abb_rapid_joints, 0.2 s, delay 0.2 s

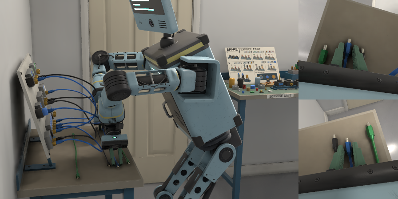R joints 118 24 -133 114 -104 96 4, 383 -280 16, 1 -71 -70, -100 0 -1, 21. L joints 118 13 -132 109 -96 95 8, 380 221 16, -1 71 -71, 100 1 0, 21. Torso joints 417. Base. Camera 611 1815 674, -22 -95 -23, -97 22 1
T_ROB_R: MoveAbsJ [117.8,24.0,-133.0,113.9,-104.5,96.5,4.5], vmax, fine, tool0;
T_ROB_R: g_MoveTo 21.4;
T_ROB_L: MoveAbsJ [118.2,13.4,-132.2,108.9,-95.9,94.7,7.6], vmax, fine, tool0;
T_ROB_L: g_MoveTo 21.3;
Set_torso [417.1];
Set_base [0.0,0.0,0.0];

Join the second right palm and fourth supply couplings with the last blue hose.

T_ROB_R: MoveAbsJ [117.8,24.1,-133.0,113.7,-104.4,96.1,4.0], vmax, fine, tool0;
T_ROB_R: g_MoveTo 0.3;
T_ROB_L: g_MoveTo 0.4;
